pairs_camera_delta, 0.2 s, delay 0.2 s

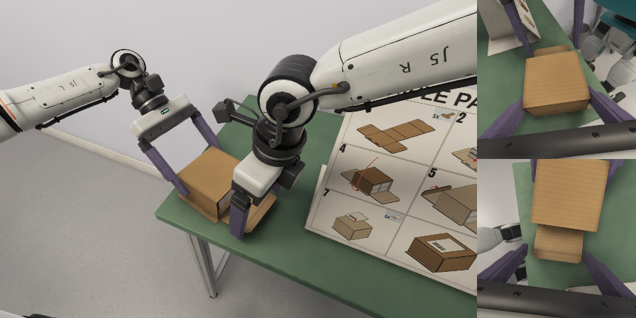R 37 93 444, -8 64 76, 61 -57 55, 119. L -77 30 510, 56 80 21, -61 57 -55, 114. Base. Head 14 46. Camera 426, 0 -69 -72

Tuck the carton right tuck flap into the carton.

R: position x=+27 y=+27 z=-9 rotation rx=+6.3 ry=-6.0 rz=+5.8 grip=-39 | L: position x=+0 y=+0 z=+0 rotation rx=-0.2 ry=-0.2 rz=+0.0 grip=-9 | base forward=+0 left=+0 turn_left=+0.0
